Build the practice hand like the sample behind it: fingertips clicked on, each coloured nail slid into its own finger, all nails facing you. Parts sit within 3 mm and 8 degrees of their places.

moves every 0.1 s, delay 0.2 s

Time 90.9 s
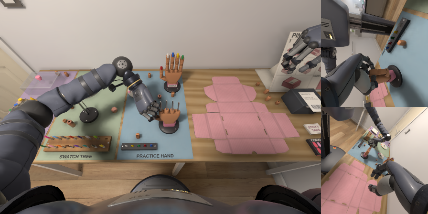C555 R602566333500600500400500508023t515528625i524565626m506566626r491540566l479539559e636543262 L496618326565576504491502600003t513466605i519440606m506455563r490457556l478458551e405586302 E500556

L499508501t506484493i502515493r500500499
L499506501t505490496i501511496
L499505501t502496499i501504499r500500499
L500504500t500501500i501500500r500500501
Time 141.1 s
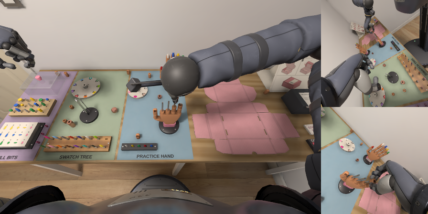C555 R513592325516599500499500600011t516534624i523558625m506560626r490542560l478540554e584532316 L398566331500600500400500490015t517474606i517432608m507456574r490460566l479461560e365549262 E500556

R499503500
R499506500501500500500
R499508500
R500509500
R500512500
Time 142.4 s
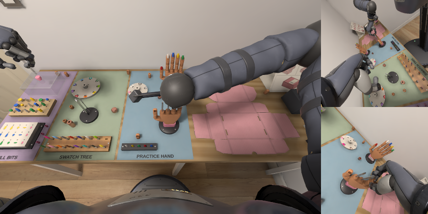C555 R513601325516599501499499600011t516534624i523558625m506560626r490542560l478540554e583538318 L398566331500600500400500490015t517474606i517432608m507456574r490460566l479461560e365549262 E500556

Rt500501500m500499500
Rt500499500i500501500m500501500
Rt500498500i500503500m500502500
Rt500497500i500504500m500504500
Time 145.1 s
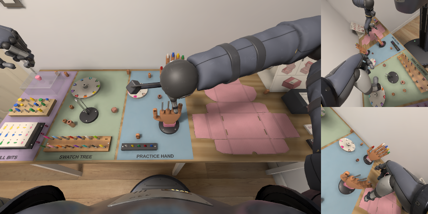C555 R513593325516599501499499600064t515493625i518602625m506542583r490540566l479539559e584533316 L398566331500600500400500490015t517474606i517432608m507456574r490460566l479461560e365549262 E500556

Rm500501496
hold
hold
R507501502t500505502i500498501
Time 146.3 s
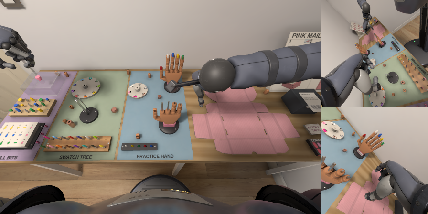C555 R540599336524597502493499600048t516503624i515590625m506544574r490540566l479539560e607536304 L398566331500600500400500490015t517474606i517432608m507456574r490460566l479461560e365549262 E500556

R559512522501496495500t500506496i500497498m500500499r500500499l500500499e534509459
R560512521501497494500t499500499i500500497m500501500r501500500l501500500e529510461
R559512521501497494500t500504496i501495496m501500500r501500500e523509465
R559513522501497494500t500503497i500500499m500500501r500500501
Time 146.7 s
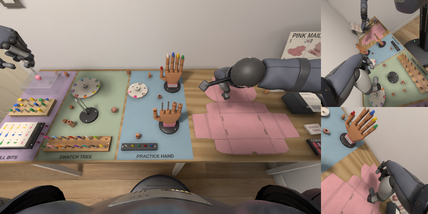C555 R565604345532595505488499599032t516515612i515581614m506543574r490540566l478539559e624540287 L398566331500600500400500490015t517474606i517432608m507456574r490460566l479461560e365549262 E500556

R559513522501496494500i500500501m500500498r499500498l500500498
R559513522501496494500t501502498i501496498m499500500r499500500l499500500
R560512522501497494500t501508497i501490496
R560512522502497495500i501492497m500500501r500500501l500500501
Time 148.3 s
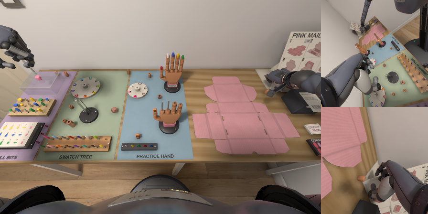C555 R651634377555582516471500596015t517526606i517569607m506544575r490540566l479539560e630552277 L398566331500600500400500490015t517474606i517432608m507456574r490460566l479461560e365549262 E500556

R499505500r500500499
hold
R500501500500499500500
hold
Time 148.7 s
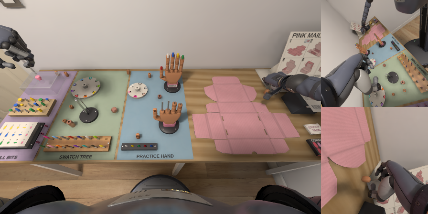C555 R651637377555582516471500596015t517526606i517569607m506544575r490540566l479539560e629555279 L398566331500600500400500490015t517474606i517432608m507456574r490460566l479461560e365549262 E500556

hold
hold
R500507499
R500514499
R501517499t500502500i500498500m500500498r500500499l500500499
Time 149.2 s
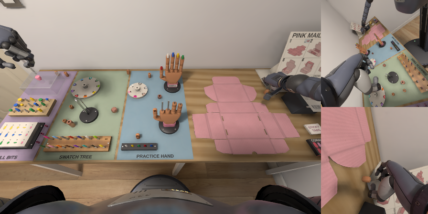C555 R651638377555582517470500595015t517526606i517569607m506544575r490540566l479539560e629555279 L398566331500600500400500490015t517474606i517432608m507456574r490460566l479461560e365549262 E500556

R501515500t500501500m500500499r500500501l499500500
R500509500t500502500r500500499l500500499
Rt500499500i500500501m500500501r500500501l500500501
Rt500502499i500498499m500500499r500500499l501500500
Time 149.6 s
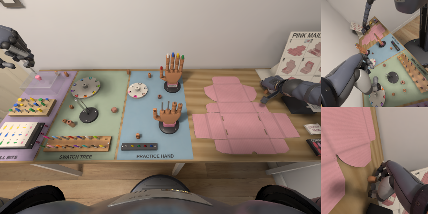C555 R652644377555582517470500596013t518527606i517567607m506544573r490540566l479539559e628559281 L398566331500600500400500490015t517474606i517432608m507456574r490460566l479461560e365549262 E500556

Rt500503500i501496500m500500501r500500501
Rt500504500i501495500
Rt500503501i500496501
Rt500503500i500496500
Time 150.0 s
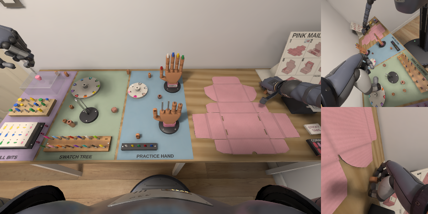C555 R651645377555582517470500596011t518528606i518565607m506543573r490540566l479539559e628559281 L398566331500600500400500490015t517474606i517432608m507456574r490460566l479461560e365549262 E500556

hold
Rt500499499i500498499m500500499r500500499
Rt500500499i500497498m500500497r500500497l500500498
hold
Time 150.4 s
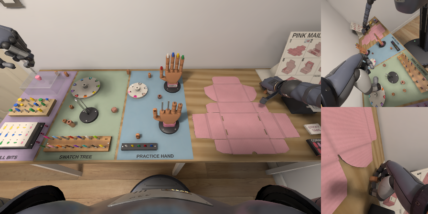C555 R651645377555582517470500596006t517531606i518562608m507543575r490540566l479539559e628559281 L398566331500600500400500490015t517474606i517432608m507456574r490460566l479461560e365549262 E500556

Rt500503499m500500497r500500497l500500497
Ri500497499m500500497r500500497
Rm500500497r500500497l500501498
Rm500500497l500501498
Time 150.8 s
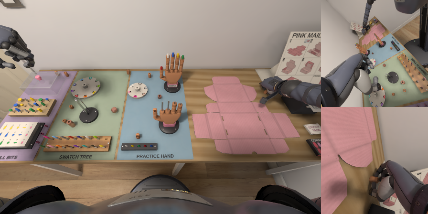C555 R651645377555582517470500596006t518531606i518561607m507543571r490540563l479539557e628559281 L398566331500600500400500490015t517474606i517432608m507456574r490460566l479461560e365549262 E500556

Rm500500497r500501498
R500499500
R500493500
R500485499
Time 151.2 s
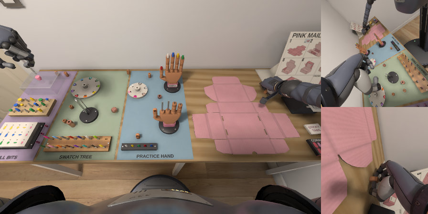C555 R651645377555582517470500596005t518532606i518561608m507544567r490540560l478540554e628559281 L398566331500600500400500490015t517474606i517432608m507456574r490460566l479461560e365549262 E500556

R500474499
R499467499
R492469498500496500500
R482476495500489500500
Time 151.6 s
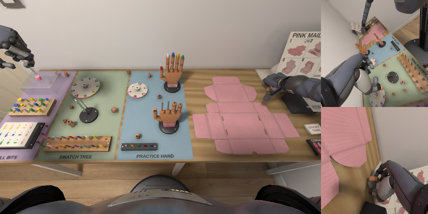C555 R651636377555582517470500596005t518532606i518561608m507543566r490541560l478540554e629555279 L398566331500600500400500490015t517474606i517432608m507456574r490460566l479461560e365549262 E500556

R468484492500480500500
R457490489500473500500e509494481
R458495489500473500500e506495485 Le499500500
R464499490500477500500e504499490
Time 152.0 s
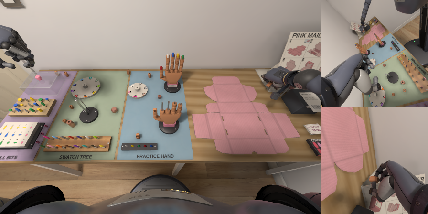C555 R641627375550582528450500587005t518532606i518561608m507543566r490541560l478540554e633549272 L398566331500600500400500490015t517474606i517432608m507456574r490460566l479461560e365549262 E500556

R467501492500478500500e502505491
R463501492500476500500e503514490 Le500500500
R459500490500473500500e502517491 Le499499500
R455500488500470500500
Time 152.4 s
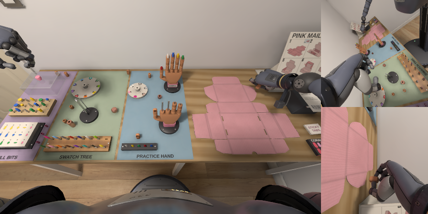C555 R625626371537582544423500564005t518532606i518561608m507543566r490541560l478540554e635549267 L398566331500600500400500491015t517474606i517432608m507456574r490460566l479461560e365550262 E500556

R450499488500467501500
R446500489500465501500
R445500489500464500500
R445500489500464500500
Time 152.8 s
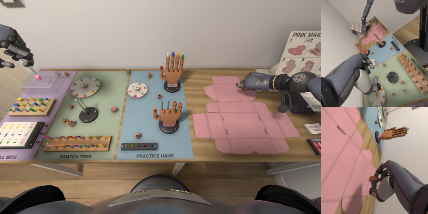C555 R600626366510582557401500517005t518532606i518561608m507543566r490541560l478540554e635556266 L398565331500600500400500490015t517474606i517432608m507456574r490460566l479461560e365549262 E500556

R445501489499465500500e488506527
R446501490499465500500e484506533
R447500491500465500500e481507535
R447501491500465500500e477509537
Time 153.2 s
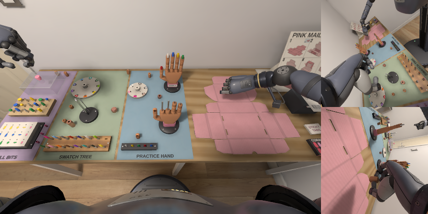C555 R578626362483582555404500471005t518532606i518561608m507543566r490541560l478540554e632559273 L398565331500600500400500490015t517474606i517432608m507456574r490460566l479461560e365549262 E500556

R447502491500465500500e472508540
R450506492500467500500
R459512493500474500500
R471519495499482500500
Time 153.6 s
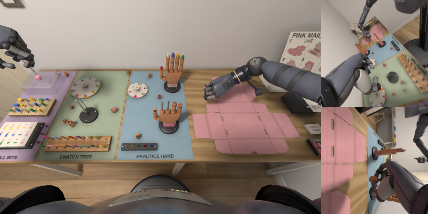C555 R554627357457582539432500426005t518532606i518561608m507543566r490541560l478540554e622562289 L398566331500600500400500490015t517474606i517432608m507456574r490460566l479461560e365549262 E500556

R485526497499491500500
R495530499500497499500
R500525500e493509503
R501517500e496505501
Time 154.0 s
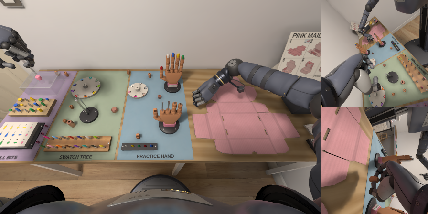C555 R543636354450582528451499413005t518532606i518561608m507543566r490541560l478540554e611568299 L398566331500600500400500490015t517474606i517432608m507456574r490460566l479461560e365549261 E500556

R500510500e497503501
R500506499
R500504500
R501504500
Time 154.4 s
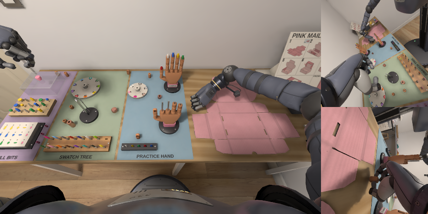C555 R543643355450582528451500413005t518532606i518561608m507543566r490541560l478540554e608572300 L398566331500600500400500490015t517474606i517432608m507456574r490460566l479461560e365549262 E500556

hold
hold
Rt500501500m500501500r500501499l500500499
Ri500498500
R500500500t500499500i500501500m500499500r500499500l500500501
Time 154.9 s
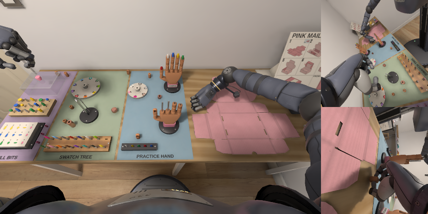C555 R543645355450582528451500413005t518532606i518561608m507543566r490541560l478540554e608572300 L398566331500600500400500490015t517474606i517432608m507456574r490460566l479461560e365549261 E500556

Rt500498500i500502500m500499500r500499501l500500501
Rt500497500i500503499
Rt500495501i500504500
Rt499496500i499505500m500500503r500500502l500500501
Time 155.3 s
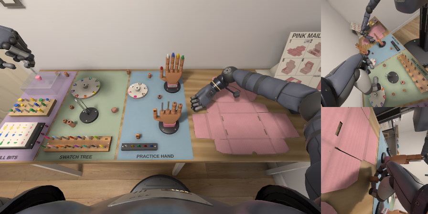C555 R543645355450582528451500413007t518531606i518563608m507543566r490541560l478540554e608572301 L398566331500600500400500490015t517474606i517432608m507456574r490460566l479461560e365549261 E500556

Rm500500505l500500502
Rm500500506r500499503l500500503
Rt500499500r500499503l500500502
Rm500500503r500500502l500500502
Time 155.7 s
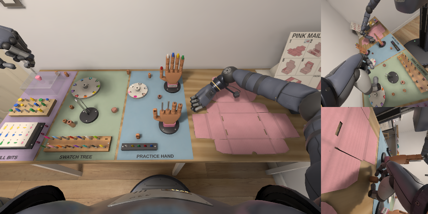C555 R543645355450582528451500413014t517526606i517568608m507543569r490541561l478540555e608572301 L398566331500600500400500490015t517474606i517432608m507456574r490460566l479461560e365549261 E500556

R500494500r500501503l501499502
R500487500l501499502
R500483500500501500500
R500484500500503498500
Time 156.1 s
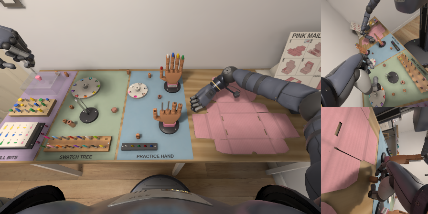C555 R543644355450582528451500413015t517525606i517568608m507543574r490540564l478540558e608572300 L398566331500600500400500490015t517474606i517432608m507456574r490460566l479461560e365549261 E500556

R499488499499510493500
R499492499498518486500e510480497
R498495499498524482500e508476499
R497495500498528480500e503474503
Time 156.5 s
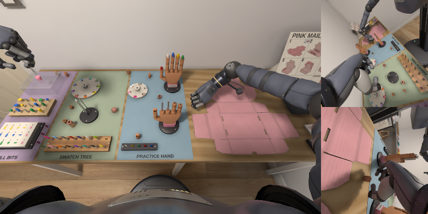C555 R543638355457585531445502416015t517525606i517568608m507543574r491541566l479539560e611568299 L398566331500600500400500490015t517474606i517432608m507456574r490460566l479461560e365549261 E500556

R497496500498531482500e499471506
R498496501499533485500e497474506
R500497500502534491500e500477502
R500498500505533497500
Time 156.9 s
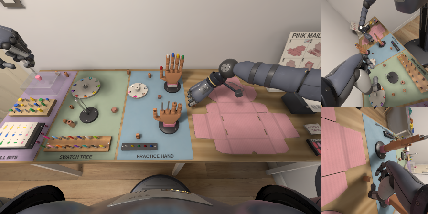C555 R544636355496592538420520444015t517525606i517568608m507543574r491541566l479539560e613556300 L398566331500600500400500490015t517474606i517432608m507456574r490460566l479461560e365549262 E500556

R501498499508531502500e509493493
R502497499511529506500e515508485 Le499500500
R502499499512528509500
R501499500513528511500e518535476
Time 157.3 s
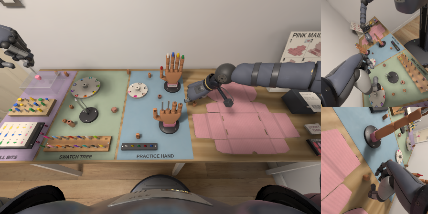C555 R545634355521589540405528489015t517525606i517568608m507543574r491541566l479539560e614549300 L398565331500600500400500490015t517474606i517432608m507456574r490460566l479461560e365549262 E500556

R501498500515527512500e515545473
R503499501513523510500e509542476
R502501501510518507500
R501505501506511504500
